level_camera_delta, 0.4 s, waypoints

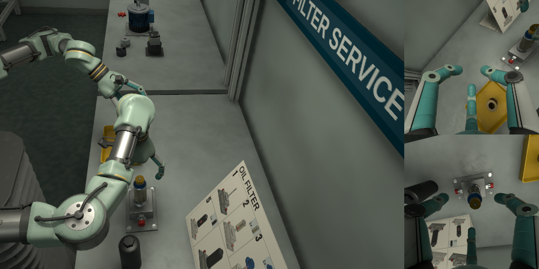R -114 738 598, -1 100 0, 52 1 85, 95, tips 0 -56 147, 48 28 146, -48 28 147. L -145 680 822, 72 67 -17, -23 0 -97, 40, tips 0 28 147, 25 -14 147, -24 -14 146. Base. Camera 931, 7 68 73, 100 -10 0

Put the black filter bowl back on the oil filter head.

R500493435501396500501t500500500i500500500m500500500 L500500499500500500501t500500500i501500500m500500500
